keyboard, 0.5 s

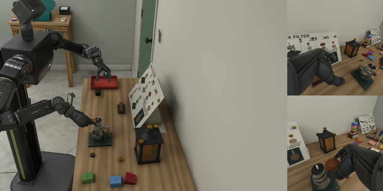R -211 917 1092, 46 74 49, 73 0 -68, 26, tips 13 11 104, 13 62 105, 5 38 53, -8 35 47, -18 35 43. L -183 844 1391, -6 71 -70, -100 0 8, 37, tips 12 -5 105, 13 -73 106, 6 -37 62, -8 -33 55, -18 -32 50. Base. Camera 1096, 4 56 83, 100 -7 0

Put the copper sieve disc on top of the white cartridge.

R> a2 w5 x15
